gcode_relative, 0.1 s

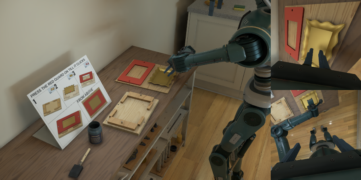R 288 18 500, 0 0 -100, 0 -100 0, 110. L 521 21 51, 56 10 -82, -81 -14 -57, 20. Base. Camera -136 1415 999, 44 -69 -58, -84 -54 0

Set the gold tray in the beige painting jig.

T2 G91 G1 X-2.0 Y-0.5 Z-8.3
